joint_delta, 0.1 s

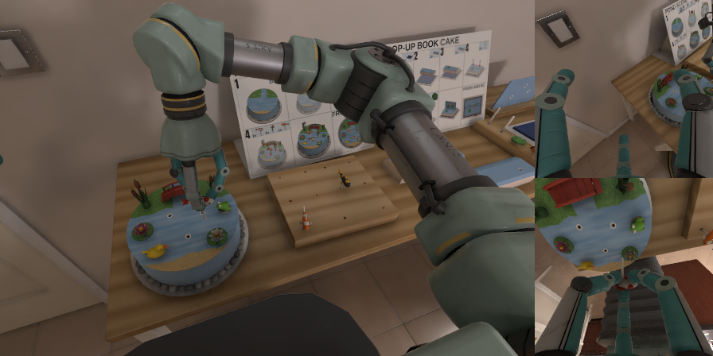R joints 93 16 -78 96 -116 125 -5, 419 -10 193, -24 6 -97, -69 -71 12, 15, tips 0 -13 146, 13 7 147, -16 9 147. L joints 40 85 -18 135 -114 58 -64, 465 295 309, 76 -46 -47, -36 -89 28, 142, tips 0 82 147, 71 -41 147, -71 -41 147. Torso joints 375. Base. Head -19 46. Camera 102 -23 550, 65 -22 -72, -32 -95 0

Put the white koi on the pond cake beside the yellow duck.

R504427464433503477410486t500503499i495500498m506497498 L497500500502498496503500 T501 B500500500
